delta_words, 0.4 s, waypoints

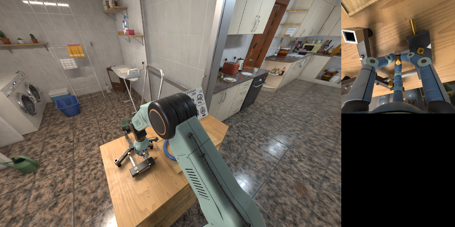R -173 653 443, 0 100 -1, -28 -1 -96, 13, tips 0 -14 147, 13 8 147, -12 7 147. Base. Camera 713, 0 59 81, 100 0 0

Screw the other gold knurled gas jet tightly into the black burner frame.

R down 1 cw 39 close 13t500509497i491495496m511493495 B500500500
